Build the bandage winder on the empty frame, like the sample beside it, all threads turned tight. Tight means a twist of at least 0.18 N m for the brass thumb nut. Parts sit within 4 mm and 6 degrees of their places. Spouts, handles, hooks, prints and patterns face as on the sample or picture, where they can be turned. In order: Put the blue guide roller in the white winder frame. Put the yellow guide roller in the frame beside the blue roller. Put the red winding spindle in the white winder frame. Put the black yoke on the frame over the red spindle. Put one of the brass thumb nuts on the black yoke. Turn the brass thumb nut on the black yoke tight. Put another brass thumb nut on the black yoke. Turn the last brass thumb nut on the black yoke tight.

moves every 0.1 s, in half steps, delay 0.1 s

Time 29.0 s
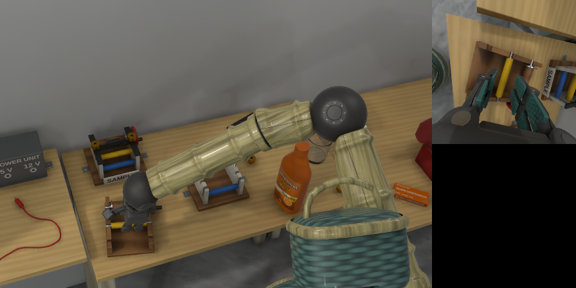C546 R468816478483594530482467593037e578697467

R493540513e480526508
R492536510
R496522507
hold
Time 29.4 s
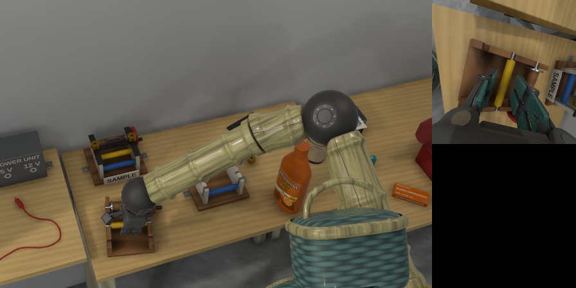C546 R466825480483594531482467593037e575701469

hold
R500500498500500500474
R500500500
hold
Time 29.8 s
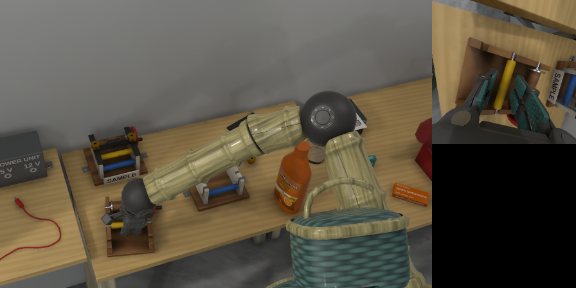C546 R466825480483594531482467593023e575701469

hold
hold
hold
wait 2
R500476500
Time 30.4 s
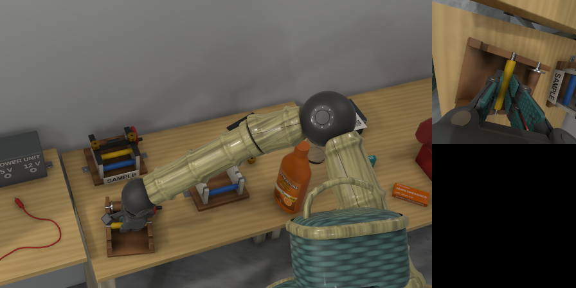C546 R466824480483594531482467593015e575701469

R502450500
R513424507498498500500e545474502
R527416516496494499500e567478512
R554434536495492497500e583484522
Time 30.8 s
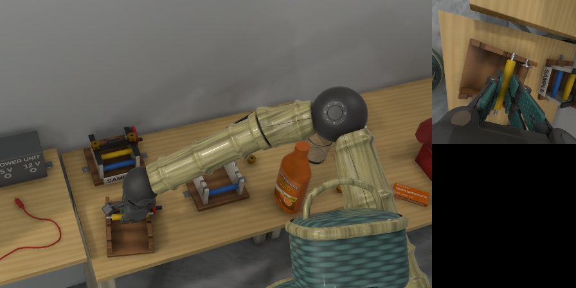C546 R469810482483594529480468593015e584696469

R573462549495490497500e594494529
R584484557494492499500e598506529
R590496558494494499500e598512527
R592500559495492497500e597514525
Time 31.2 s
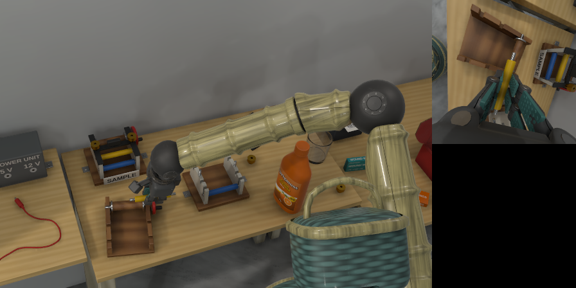C546 R487805494482595524474472592015e605696475

R590500558497492497500e593516522
R587502560496494499500e592520518
R589502560496494499500e591520514
R590500558495492497500e590524511
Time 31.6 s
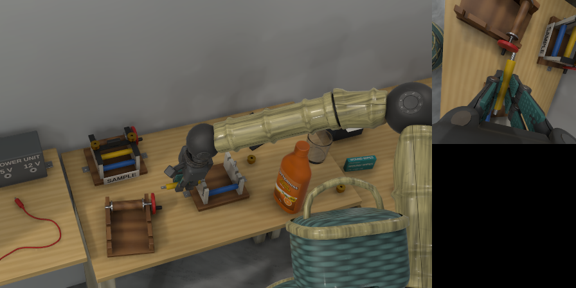C546 R507805507482596520469475592015e626700479

R588500556495492497500e586524509
R584504555497494497500e580528507
R577508551496494499500
R550524533496496499500
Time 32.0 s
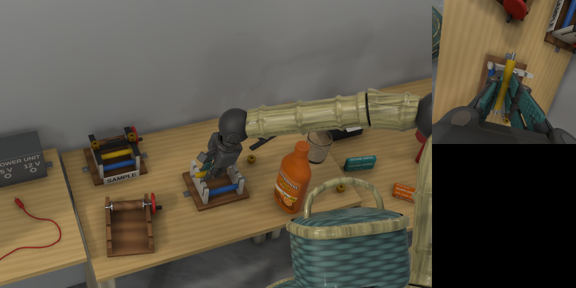C546 R525806519482597515463479591015e644707481

R519532514498498498500
R502522502500498498500
R498506500
hold
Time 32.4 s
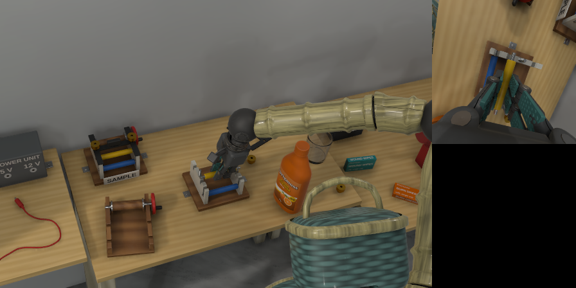C546 R528811521483597514462480590015e646709482

hold
R498512500498500500500
R498526500
R498534500e497522512
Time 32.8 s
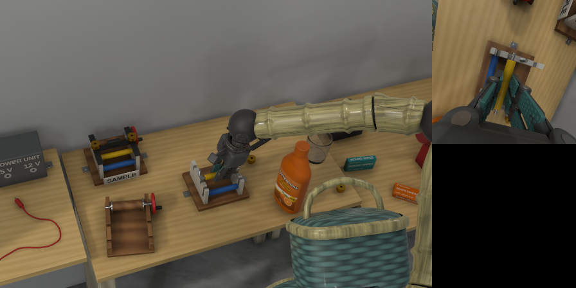C546 R528814521483598513462481590015e645710483

R498532500500500500510e498520510
R500520498500500500507
hold
hold
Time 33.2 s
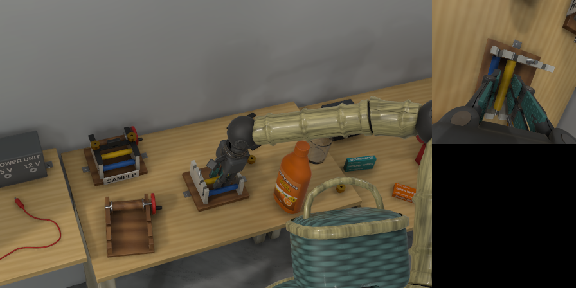C546 R528818521483598513462481590022e644713484

hold
hold
hold
hold
R503478497
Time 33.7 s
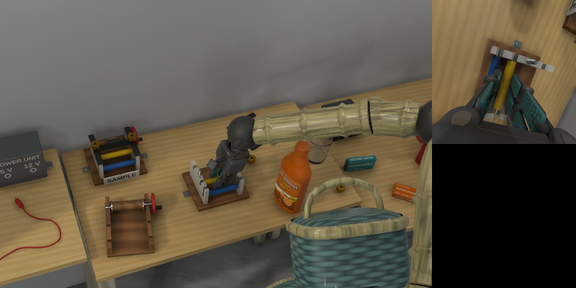C546 R528818520483598513462481590022e644713484

R504456493500500500521
R494440482502504502500e506466483
R473440474503508503500e489462483
R444460465504508501500e457466489
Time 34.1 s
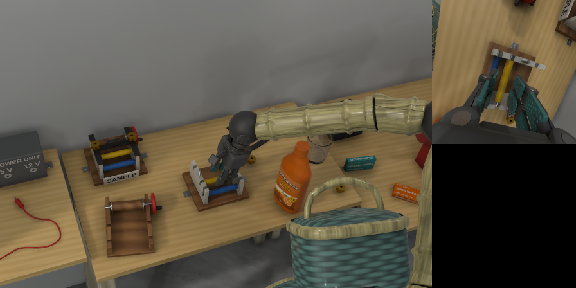C546 R527808518482597515464479591043e645706480

R419486460504506501500e427474496
R407498457503506503500e415478498
R407500455503508503500e411480495
R409498456505508503500e410484493
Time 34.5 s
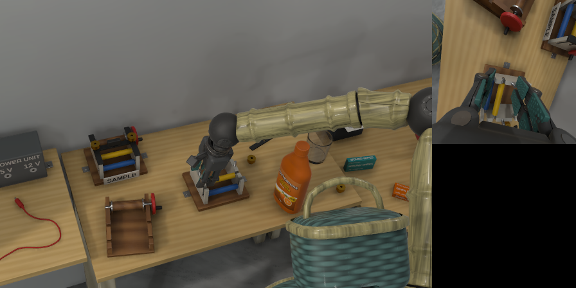C546 R509805509481596519469476592043e627701479

R407498455505506503500e410486491
R407500455503506503500e408490488
R409502456503506503500e407492484
R409500458503506503500e408494480
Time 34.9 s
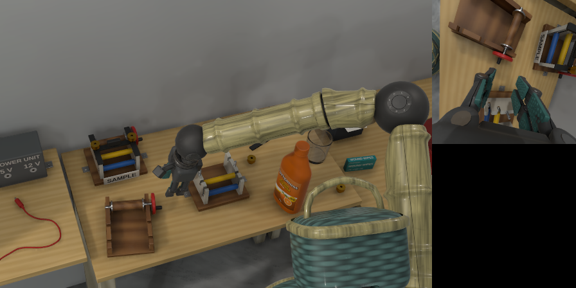C546 R489805499481596523474473593043e607698477

R410502460503508503500e408498480
R420522470503508503500e416508484
R436542486503506503500e426518490
R461548502503504503500e449522497
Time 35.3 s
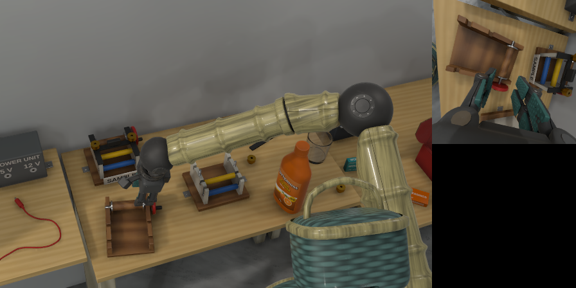C546 R471808492481595526480470593043e588700473

R482540508503504503500e473518502
R496522507
hold
hold
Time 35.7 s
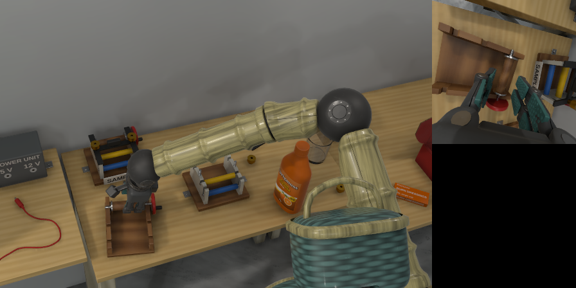C546 R467815493481594528483468593043e584703473

R500500498
R500502500
R497514503
R494526507
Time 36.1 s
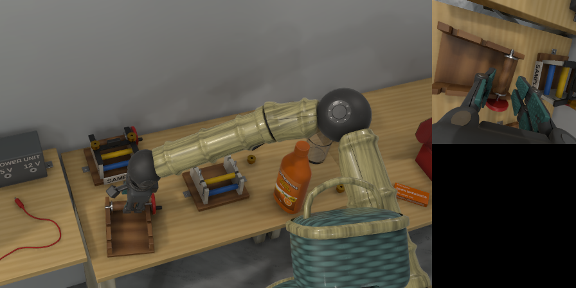C546 R467816493481594528483468593043e583703474

R494534509
R494536511
R494532511e490524508
R494526507
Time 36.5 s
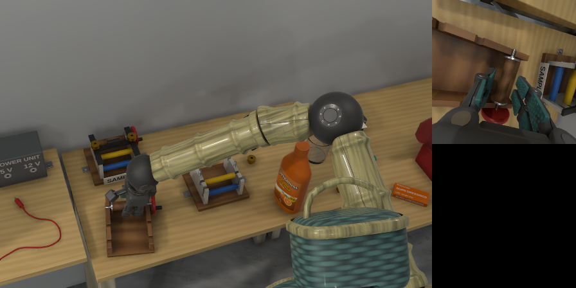C546 R465824496481594528483468593043e580708475

R497516503
hold
hold
R502498500500500502473
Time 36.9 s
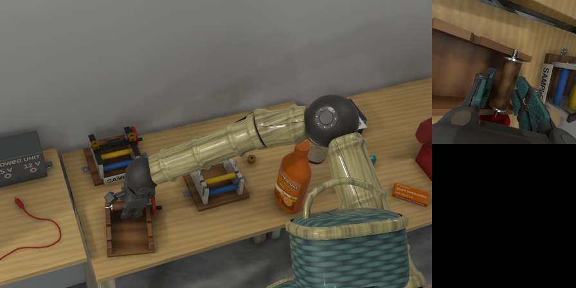C546 R465826496481594528483468593043e579709475

hold
R500500500
hold
hold
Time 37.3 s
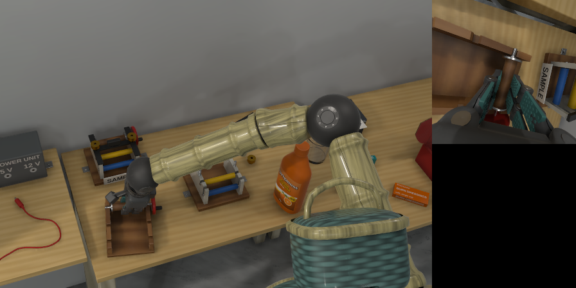C546 R465825496480594528483468593020e580709475

hold
R500478500
R500452500
R502424500500498500500e526470493
R507408504500496500500e538468496
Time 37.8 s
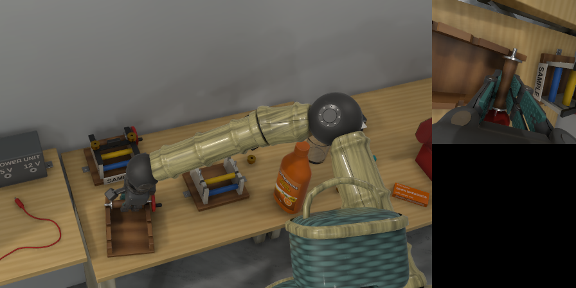C546 R465816496480594528482468593020e583705474

R525408518500494500500e555466500
R547422529500492500500e570474507
R567452541500490500500e581486513
R581478552500492500500e586498519
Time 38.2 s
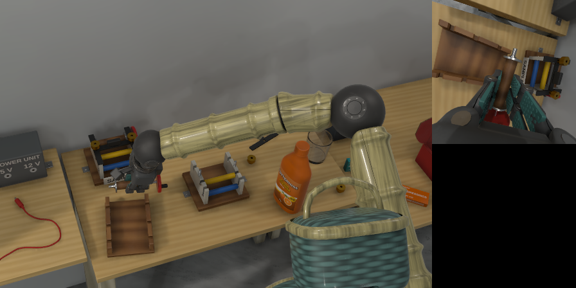C546 R474800502478594527477468592020e598699475

R584494557500494500500e586506521
R586498556500494498500e584510518
R586500556500494498500
R587500554500492500500
